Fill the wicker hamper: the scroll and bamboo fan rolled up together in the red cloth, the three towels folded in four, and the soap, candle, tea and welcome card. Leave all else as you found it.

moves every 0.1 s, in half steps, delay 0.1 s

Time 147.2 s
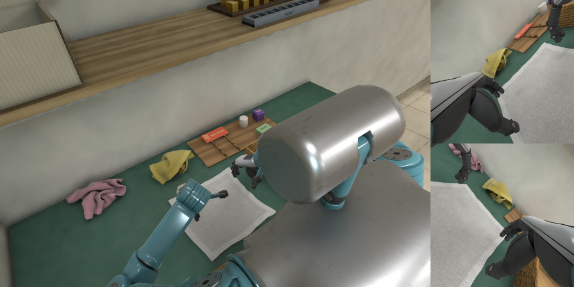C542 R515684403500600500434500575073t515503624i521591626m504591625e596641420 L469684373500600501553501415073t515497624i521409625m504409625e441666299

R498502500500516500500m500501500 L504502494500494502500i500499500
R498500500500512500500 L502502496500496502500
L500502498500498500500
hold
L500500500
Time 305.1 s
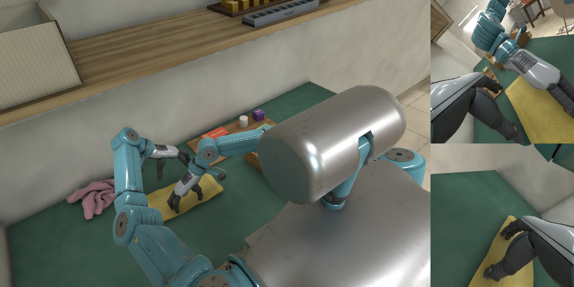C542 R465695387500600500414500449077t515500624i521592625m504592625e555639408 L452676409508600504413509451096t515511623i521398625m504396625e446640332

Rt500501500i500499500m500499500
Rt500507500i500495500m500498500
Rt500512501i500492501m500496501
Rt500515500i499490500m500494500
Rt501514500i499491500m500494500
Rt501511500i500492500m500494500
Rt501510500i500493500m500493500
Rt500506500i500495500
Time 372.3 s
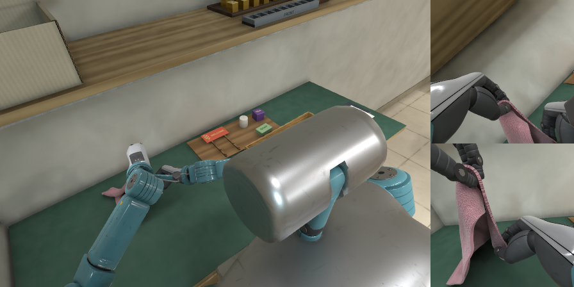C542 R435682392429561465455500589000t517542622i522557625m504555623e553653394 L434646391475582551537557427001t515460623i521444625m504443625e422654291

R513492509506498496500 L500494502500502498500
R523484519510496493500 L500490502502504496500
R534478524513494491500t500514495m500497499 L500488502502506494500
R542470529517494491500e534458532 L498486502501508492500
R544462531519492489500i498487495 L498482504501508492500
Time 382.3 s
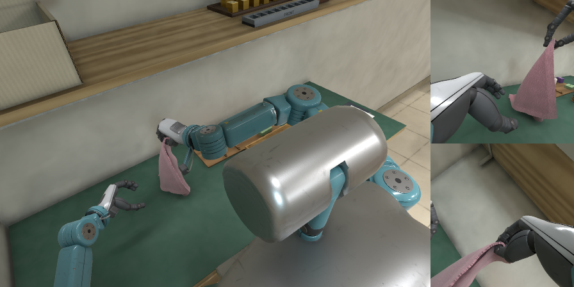C542 R454633401464581547433443547000t517543623i522557626m505554624e553607402 L428669376561563547549517414060t515491624i521416625m504416625e423663263

hold
hold
hold
hold
hold
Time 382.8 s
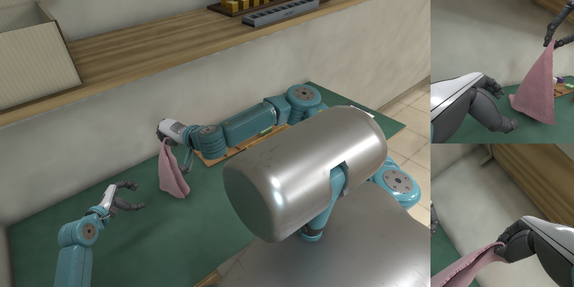C542 R454633401464581547433443547000t517543623i522557626m505554624e553607402 L428669376561563547549517414060t515491624i521416625m504416625e423663263

hold
hold
hold
hold
hold
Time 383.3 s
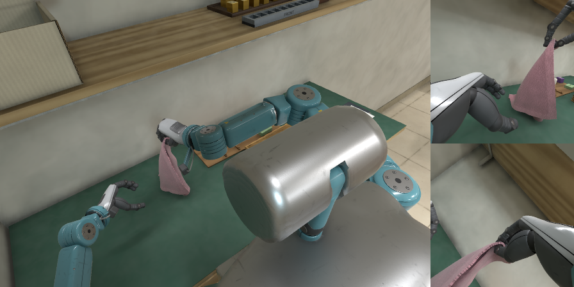C542 R454633401464581547433443547000t517543623i522557626m505554624e553607402 L428669376561563547549517414060t515491624i521416625m504416625e423663263

hold
hold
hold
hold
hold
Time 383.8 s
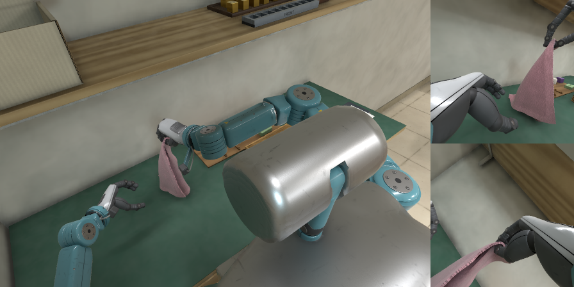C542 R454633401464581547433443547000t517543623i522557626m505554624e553607402 L428669376561563547549517414060t515491624i521416625m504416625e423663263

hold
hold
hold
hold
hold
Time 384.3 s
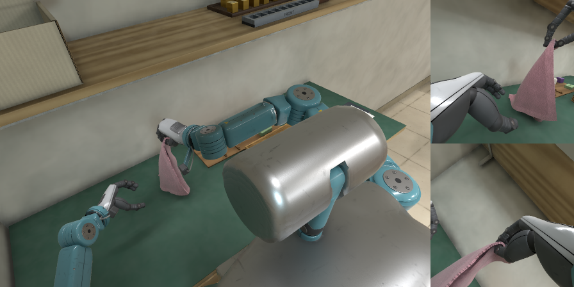C542 R454633401464581547433443547000t517543623i522557626m505554624e553607402 L428669376561563547549517414060t515491624i521416625m504416625e423663263

hold
L502500500
L506500498500496500500
L510500495500492500500t500499500i500501500m500501500
L516500493498488498500
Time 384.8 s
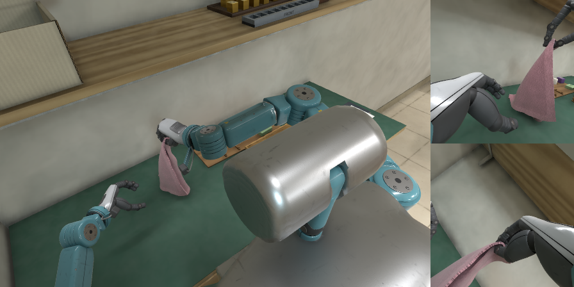C542 R454633401464581547433443547000t517543623i522557626m505554624e553607402 L429668375560563549551517416059t515491624i521416625m504416625e423664262

L523502490498482498500t500498500m501500500
L531500490498476496500t500499500m500501500
L537500490498472496500m500501500
L540500491500472496500t500499500i500501500
L538500496500470496500i500502500m500502500
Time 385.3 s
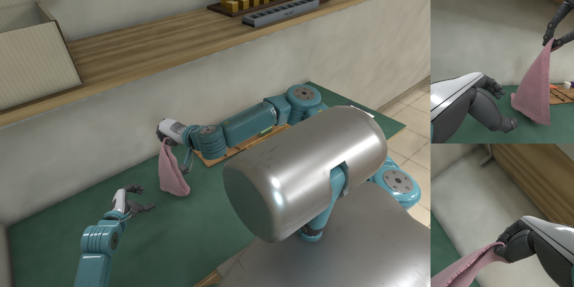C542 R454633401464581547433443547000t517543623i522557626m505554624e553607402 L437669373550563560568514428057t516489624i521417625m504417625e429670259

L536502498500470496500t500495500i500503500
L536502500502470496500t500498500i500502500
L538502502502470496500t500495500i500503500m500502500
L538502504502468496500t499501500i500501500m500501500
L543504507504466496500i500499500
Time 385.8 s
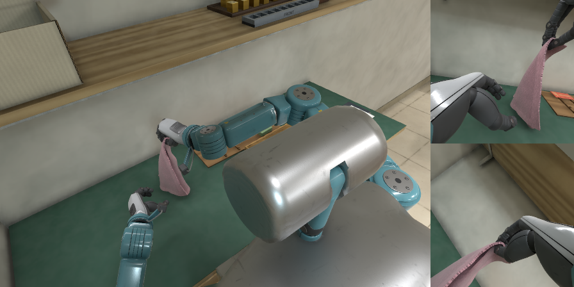C542 R454633401464581547433443547000t517543623i522557626m505554624e553607402 L446669374536560571585512448050t516485624i521420625m504419625e441681263

L545508509504464496500t500501500i500499500e589542538
L545510511506464496500e589534536
L543512511506464496500t500499500i500501500e576524533
L539512511504470498500m500501500e552512529
L533512512504476498500t500499500i500502500m500502500e528504524
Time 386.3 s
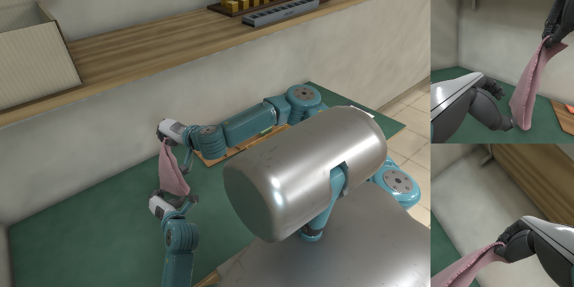C542 R454633401464581547433443547000t517543623i522557626m505554624e553607402 L457671377512556582598509480051t515486624i521420625m504419625e466691274

L519514515504486500500t500495500i500503500e507500518
L507514518502494500500t500498500i500502500m500502500e493496514
L494514524t500496500i500502500e473490518
L484512531t500491499i500506499m500504499e463486522
L482510527t500498500i500502500m500501500e471488520
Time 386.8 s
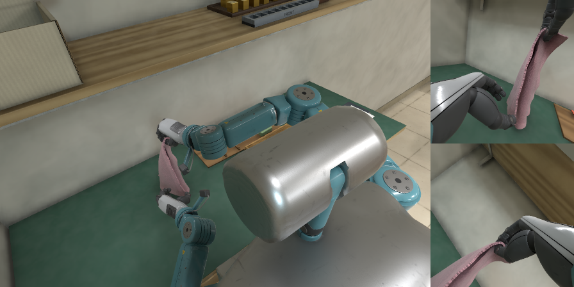C542 R454633401464581547433443547000t517543623i522557626m505554624e553607402 L458675383506554584599509487042t515481624i521424625m504423625e462690279

L487506519t500502500m500501500e485492513
L493504509i500498501
hold
Li500499500
hold
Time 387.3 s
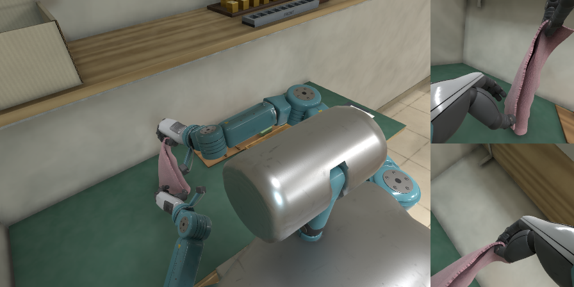C542 R454633401464581547433443547000t517543623i522557626m505554624e553607402 L456676385506554584599509487044t515483624i521424626m504423625e460689281

hold
hold
hold
hold
hold
hold
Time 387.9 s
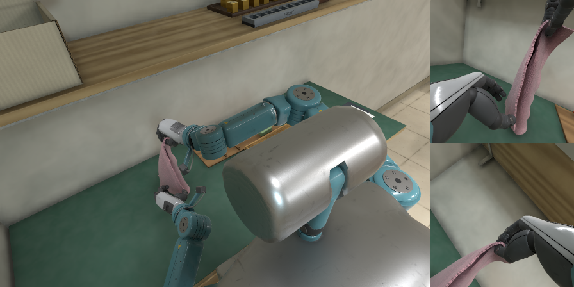C542 R454633401464581547433443547000t517543623i522557626m505554624e553607402 L456676385506554584599509487044t515483624i521424625m504423625e460689280

hold
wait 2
L504498498
L506498494t500502500i500498500m500498500
L509498487
L513498483t500503500i500498500m500497500
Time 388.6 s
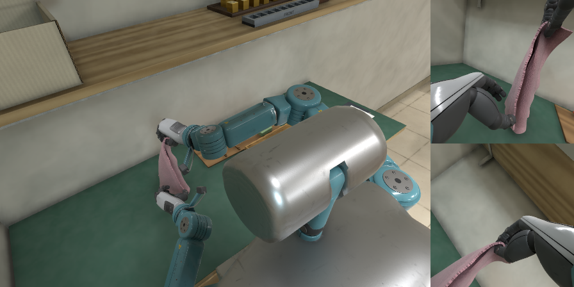C542 R454633401464581547433443547000t517543623i522557626m505554624e553607402 L457675384506554584599509487045t515483624i521423625m504423625e461689280

L515498485i500498500
L513500491t500503500i500498500m500498500
L516500501i500497500m500498500e500498506
L521500509t500502500m500498500e497496516
L521498513t500502500e497494520
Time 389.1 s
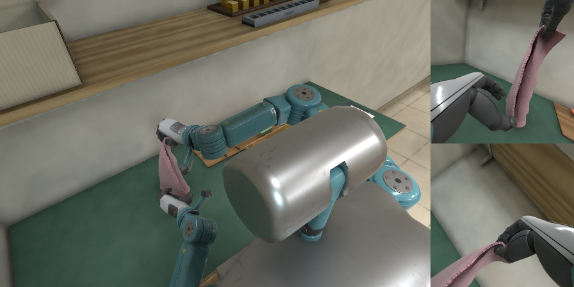C542 R454633401464581547433443547000t517543623i522557626m505554624e553607402 L461675382506554584599509487052t515487624i521419625m504419625e462689280

L521500513i500499500m500499500e497494520
L517500511m500499500e501496516
L512502507e505500512
hold
hold
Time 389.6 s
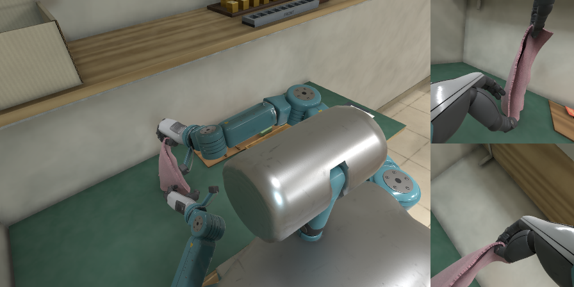C542 R454633401464581547433443547000t517543623i522557626m505554624e553607402 L466675385506554584599509487055t515488624i521418625m504418625e462689283

L500498500
hold
hold
hold
hold
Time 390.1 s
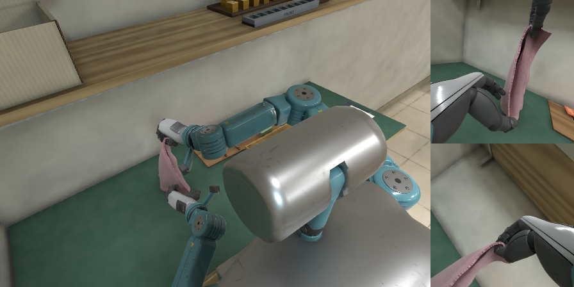C542 R454633401464581547433443547000t517543623i522557626m505554624e553607402 L466675385506554584599509487055t515488624i521418625m504418625e462689284

hold
hold
hold
hold
hold
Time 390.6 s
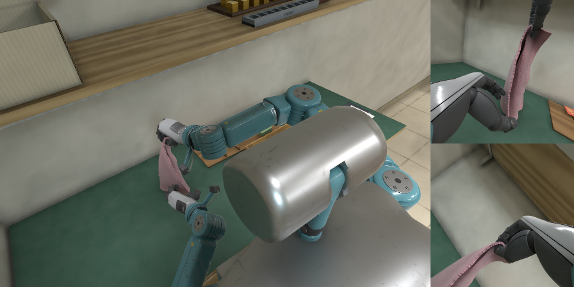C542 R454633401464581547433443547000t517543623i522557626m505554624e553607402 L466675385506554584599509487055t515488624i521418625m504418625e462689284

hold
hold
L496502502500496500500
L494502506500492500500
L491502511502486500500
L485500513504482500500
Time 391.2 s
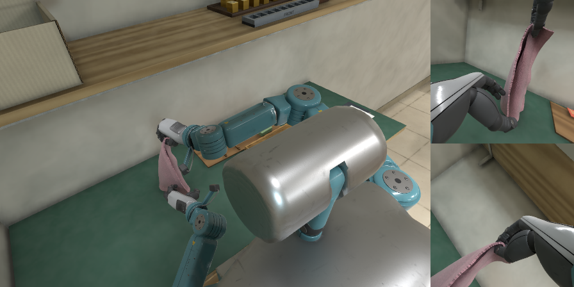C542 R454633401464581547433443547000t517543623i522557626m505554624e553607402 L464675386502554584599509492055t515488624i521418625m504418625e464689285

L479502515504482500500
L475502518504484500500
L473502518502490500500
L471502516m500501500e485492511
L467502512500498500500e464488508
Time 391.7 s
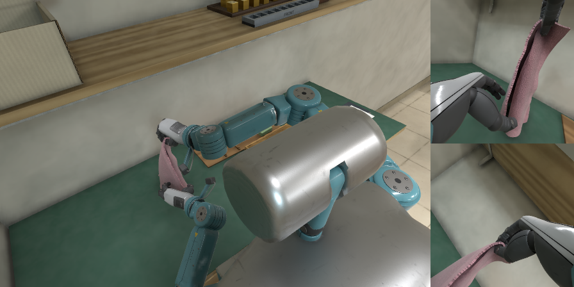C542 R454633401464581547433443547000t517543623i522557626m505554624e553607402 L457676391492551585600509504055t515488624i521418625m504418625e465688290

L466502508t500498500i500502500m500502500e456484505
L470500500t500495500i500503500m500501500e464488496
L475498490t500498500i500502500m500502500
L481498483t500496500i500502500
L485500481t501491499i500506499m500504499
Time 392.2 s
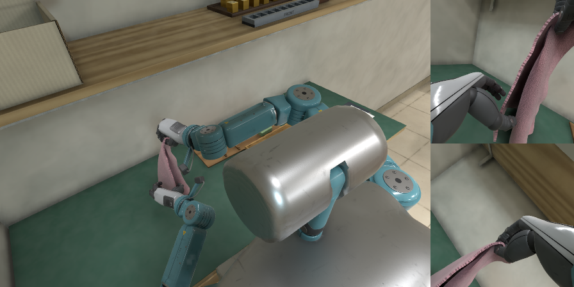C542 R454633401464581547433443547000t517543623i522557626m505554624e553607402 L450676390492551585600509505050t515486624i521420625m504420625e458686289

L489498483t500499500i500501500m500501500
L493498486t500494500i500505500m500503500
L497500492t499503501i500499501m500500501
Li500499500
hold
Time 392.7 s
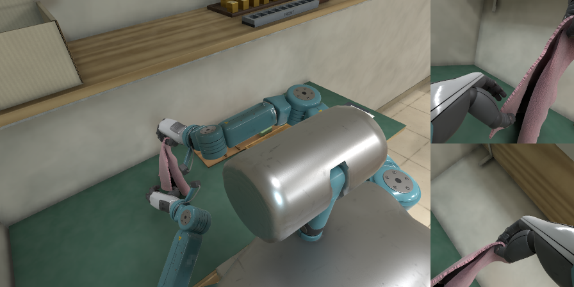C542 R454633401464581547433443547000t517543623i522557626m505554624e553607402 L448676387492552585600509504042t515481625i521424626m504423625e456686285

Lt500502500
hold
hold
hold
hold
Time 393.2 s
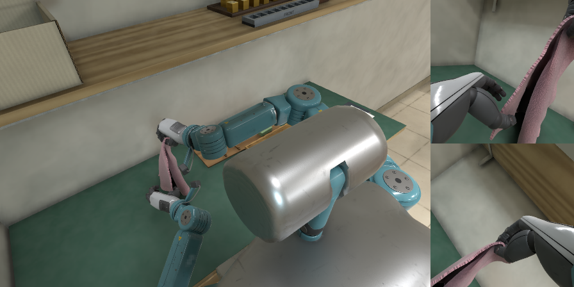C542 R454633401464581547433443547000t517543623i522557626m505554624e553607402 L448676387492552585600509504046t515484625i521423625m504422626e457686285

hold
hold
hold
hold
hold
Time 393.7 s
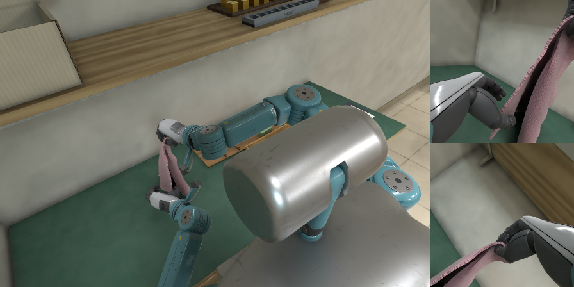C542 R454633401464581547433443547000t517543623i522557626m505554624e553607402 L448676387492552585600509504046t515484625i521423625m504422626e457686285

L502500498t500497500i500502500m500503500
L504500498t501496499m500502499
L506500498t501489498i500506499m500504499
L506500498t500495500i500504500m500505500
L506500498i500504500
L506500498t499499501i500503501m500504501
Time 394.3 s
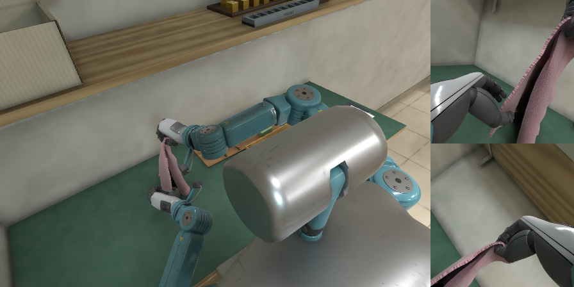C542 R454633401464581547433443547000t517543623i522557626m505554624e553607402 L449676386492552585600509505033t515476624i521428625m504428625e457686285

L506500500t500497500i500504500m500505500
L506500500t500496500i500504500m500505500
L506502498t500496500i500505500m500505500
L506500498t500497499i500502499m500501499
L506500498t500499500i500501500m500502500
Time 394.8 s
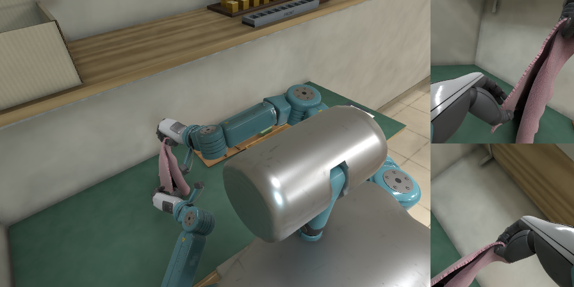C542 R454633401464581547433443547000t517543623i522557626m505554624e553607402 L451676386492552585600509505023t515472624i521434625m504434625e458687285

L506500498t500496500i500504500m500505500
L506502498i500503500m500504500
L506500498t500496500i500504500m500505500
L506500498t500496500i500504500m500505500
L506500498t500496500m500505500
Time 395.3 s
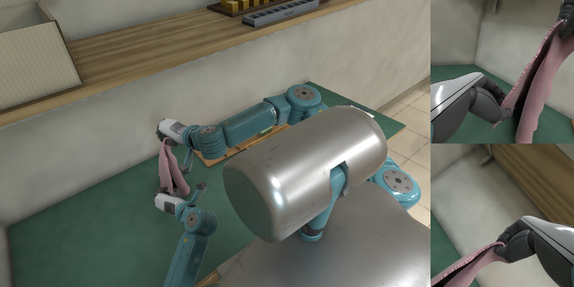C542 R454633401464581547433443547000t517543623i522557626m505554624e553607402 L453676385492551585600509504013t515467624i521438625m504440625e459687285

L506500498t500496500i500504500m500505500
L506500498t500496500i500504500m500505500
Lt500496500i500504500m500505500
Lt500496500i500505500m500505500
Lt500496500i500505500m500505500
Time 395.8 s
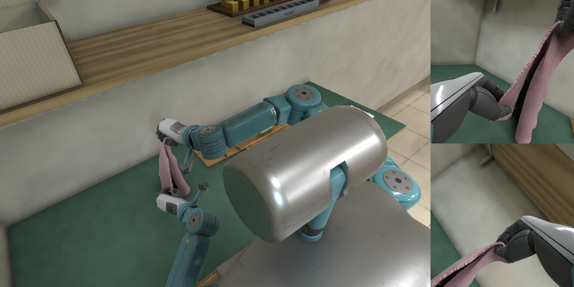C542 R454633401464581547433443547000t517543623i522557626m505554624e553607402 L454676385492552585600509504002t515462625i521444626m504447626e460688285

Lt500495500i500505500m500506500
Lt500493499i500506499
Lt500497499i500507499
Li499507498
Lt501488496m500505497
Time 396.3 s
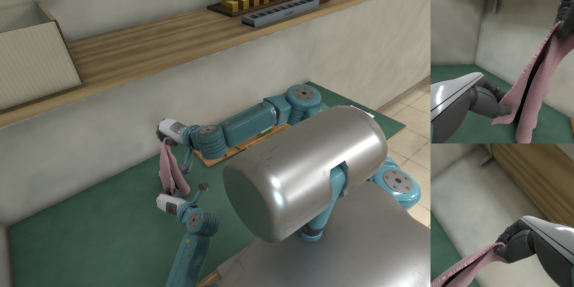C542 R454633401464581547433443547000t517543623i522557626m505554624e553607402 L454676385492552585600509504000t515465626i522448626m504451627e460687285

Lt501479493i498510496m500507496
Lt502473490i498514494m501509495
hold
hold
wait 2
R502498502 L496496500498504502500e484496499
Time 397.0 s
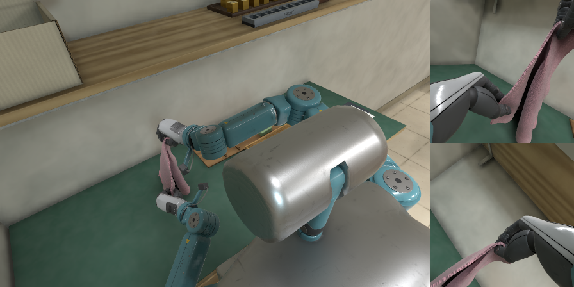C542 R454633401464581547433443547000t517543623i522557626m505554624e553607402 L454676385492552585600509504000t514463625i520448626m505451626e460687285

R502496504498500500500 L490492499496508502500
R505492508 L482486497492512503500
R507490512496502500500 L478480497490518505500
R507488516494502500500 L472476500488522507500
R507488518494500500500 L470472500485524509500
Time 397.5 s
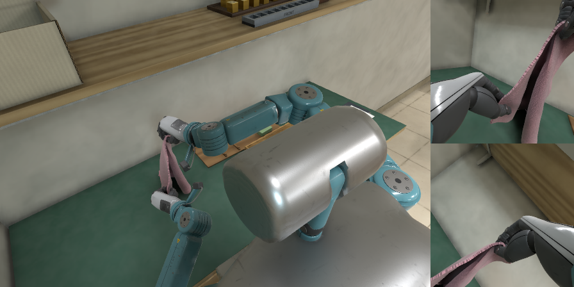C542 R456631402464582545433444549000t517543623i522557626m505554624e555606403 L450673384499556583599512493000t514463625i520448626m505451626e451684283

R509488519496500500500e518488505 L470468500485526511500
R511488519496500500500 L472468500485526513500
R511488517494502498500 L474468502485524513500t503474490
R511490517494502498500 L476466506485522515500e448458507
R509490517496502500500 L478466507485520517500
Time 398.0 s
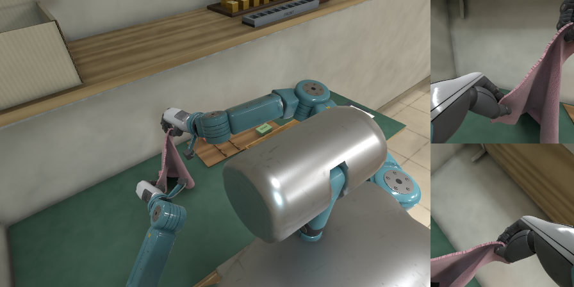C542 R458628407465584541433447552000t517543623i522557626m505554624e559604404 L443665384510568573593519469000t515463626i520448626m505451626e436675284

R511490517496502500500 L481468509485520517500
R511492515496502498500 L483468509485520517500
R511492513496502498500 L483468509485520519500
R509492513 L485468511485518521500
R511492515498502498500 L485466511485518521500
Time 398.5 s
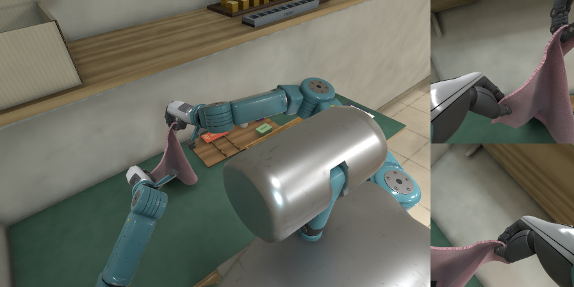C542 R461626411466586539434449555000t517543623i522557626m505554624e562604405 L438657386510579560581529449000t515464626i520448626m505451626e427664288

R511492515496502498500 L487464513485518521500
R511494515496502498500 L487464513485518523500
R511496517496502498500 L489462515485516523500
R513496517496504500500 L489458515485516523500
R513498517494504500500 L491454517487516523500
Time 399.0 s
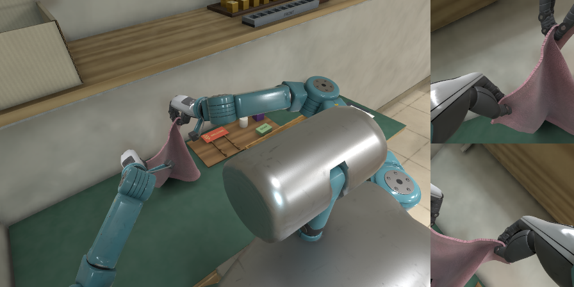C542 R464624416468588537434452558000t517543623i522557626m505554624e566603406 L434647389501588548566535433000t515464626i520448626m505452626e422653295

R513500517494502498500 L491450519490518525500e486448525
R513500521494502498500 L491442521492518525500
R515500521494502500500 L493436520491516523500
R515502519494502500500 L497438520493514520500
R513502519494504498500 L497446518495512518500
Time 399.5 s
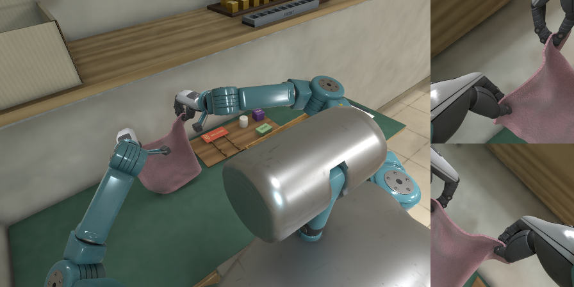C542 R468624420469590532436455562000t517543623i522557626m505554624e569604407 L432633394488591540546540421000t516463626i520447626m505452626e420639302

R509500513e506494500 L497460514497508512500
R505500508498500500500e506494500 L499472508499506508500
R502500504498500500500 L500484504
R502502502 L500496502500500502500
hold
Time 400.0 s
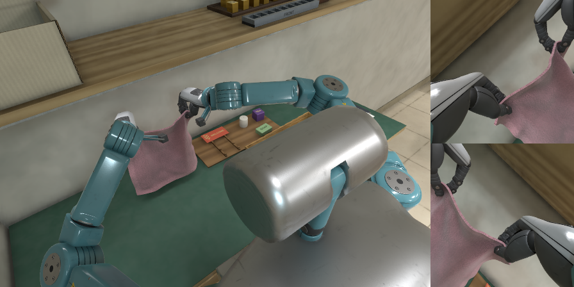C542 R469625423470591530436458565000t517543623i522557626m505554624e571603407 L431625397483591538538542417000t516463626i520447626m505452626e421634305

hold
hold
hold
hold
hold
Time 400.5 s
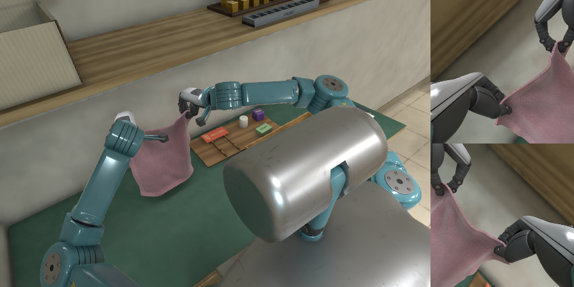C542 R469625423471591530436458565000t517543623i522557626m505554624e571603407 L431625397482591538538542418000t516463626i520447626m505452626e421634305

hold
hold
hold
hold
R494502506500500502500 L492502505
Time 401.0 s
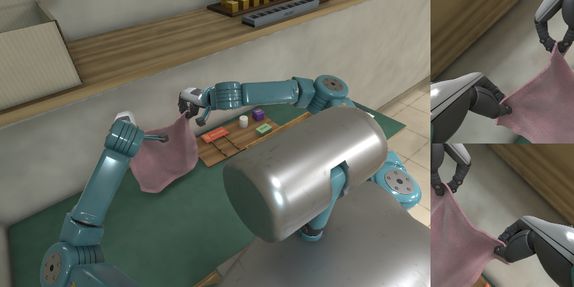C542 R469625423471591530436458565000t517543623i522557626m505554624e571603407 L431625397482591538538542418000t516463626i520447626m505452626e421634305

R487506513502500504500 L483506509502500502500
R477514520504500504500 L473514516504500504500
R473520520506500504500 L469520518506500504500
R479528515504500504500 L475530514506500502500
R491536509502500504500 L484536505
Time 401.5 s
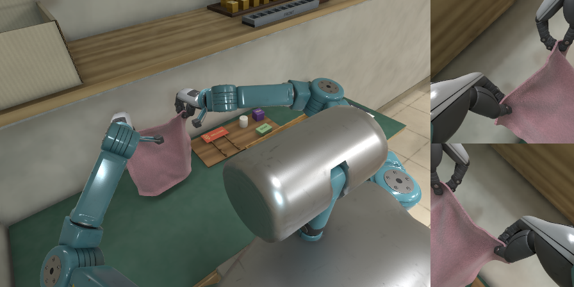C542 R465627427468589532437455564000t517543623i522557626m505554624e568606407 L426627400481589541537545419000t516463626i520447626m505452626e420636304

R500546498 L498546496
R507554488e506522504 L507554488
R513560481 L513558481
R515556479 L515556479
R517552477 L517552477
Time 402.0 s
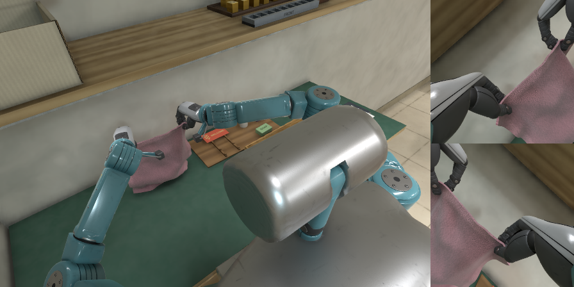C542 R466641425467588533438453563000t517543623i522557626m505554624e570614408 L426641397480589542537547420000t516463626i520447626m505452626e420646297

R518546475498500498500 L516546475e496522470
R520542471496500496500 L520542471496500498500
R522540467496500494500 L522538467494500496500
R524536464493500492500 L526536464490500495500
R526534462491500491500e506502502 L526534462488500495500
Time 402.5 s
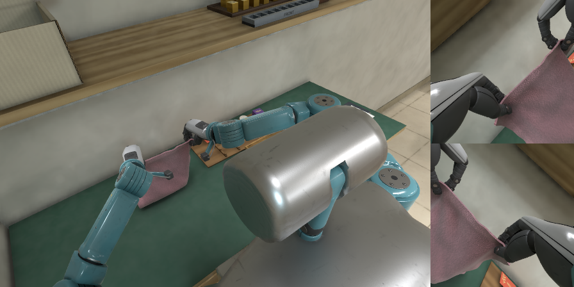C542 R471653417469590531437456564000t517543623i522557626m505554624e572620409 L431653390482590540538544418000t516463626i520447626m505452626e420651290

R525532460489500489500e504500502 L527534460486500495500
R527530458489500489500e502502500 L527532458486500495500
R529530456487500489500e504504500 L529530458486500493500
R529528456487500489500e502504500 L529528458486500493500
R527528458489500489500e500506500 L527528458486500493500
